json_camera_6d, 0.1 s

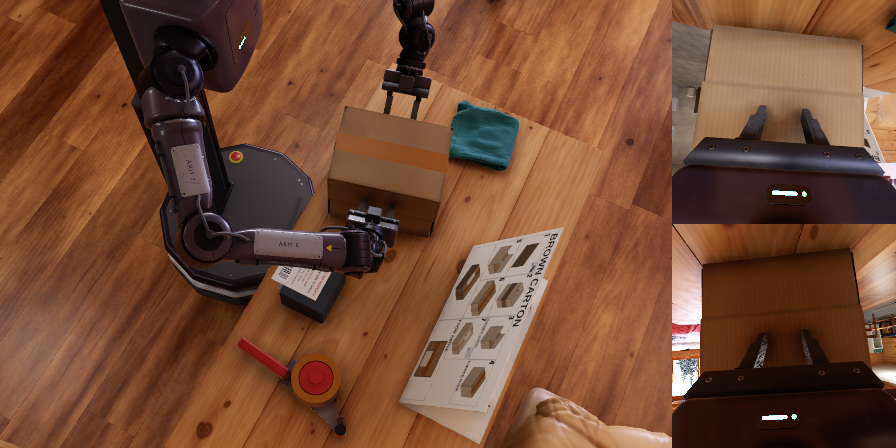R 95 -38 1652, 20 -50 84, -97 -22 10, 50. L 149 -238 1746, -20 97 16, 97 21 -10, 50. Base. Camera 1624, 0 -42 -91
{"right": {"position": [0.095, -0.038, 1.652], "rotation": [-0.136, 0.836, 0.532, -0.971, -0.218, 0.095], "gripper": 0.050}, "left": {"position": [0.149, -0.238, 1.746], "rotation": [0.127, -0.136, 0.983, 0.972, 0.214, -0.096], "gripper": 0.050}, "base": [0.000, 0.000, 0.000]}

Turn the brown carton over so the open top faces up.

{"right": {"position": [0.096, -0.044, 1.651], "rotation": [-0.131, 0.833, 0.538, -0.972, -0.215, 0.095], "gripper": 0.050}, "left": {"position": [0.146, -0.236, 1.741], "rotation": [0.127, -0.127, 0.984, 0.972, 0.215, -0.098], "gripper": 0.050}, "base": [0.000, 0.000, 0.000]}
